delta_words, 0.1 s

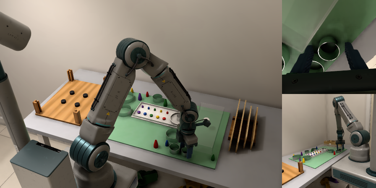R 163 993 922, -1 100 0, 31 0 -95, 57. Base. Camera 1026, -2 59 81, 100 4 0

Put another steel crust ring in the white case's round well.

R right 0 close 40 B500500500
